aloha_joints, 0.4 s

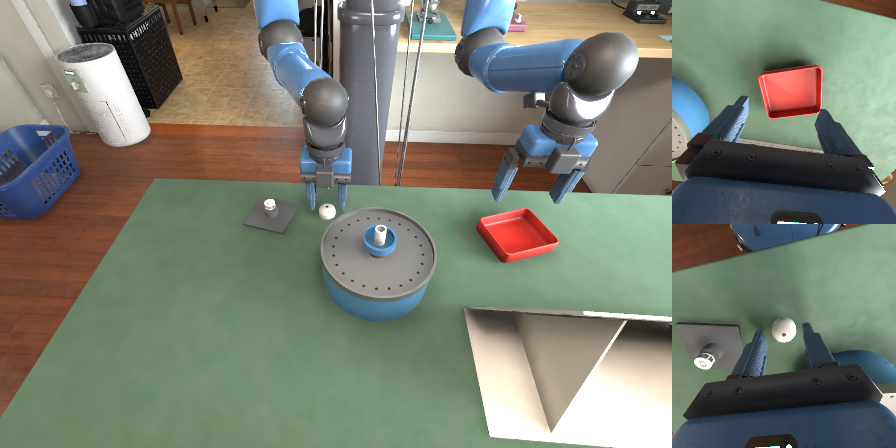R joints -22 -2 101 0 -99 22, 399 -84 34, 0 1 -100, 0 100 1, 51. L joints 10 5 109 0 -114 -10, 446 281 121, 0 0 -100, 0 100 0, 94. Torso joints 764. Base. Camera 915 -42 524, -68 -3 -73, -5 100 1
[0.177, 0.080, 1.910, 0.000, -1.991, -0.176, 1.00, -0.389, -0.034, 1.765, 0.005, -1.728, 0.391, 0.54, 0.764, 0.000, 0.000, 0.000]

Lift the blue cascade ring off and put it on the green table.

[0.177, 0.081, 1.909, 0.000, -1.990, -0.176, 1.00, -0.396, 0.048, 1.922, 0.005, -1.970, 0.399, 0.75, 0.764, 0.000, 0.000, 0.000]
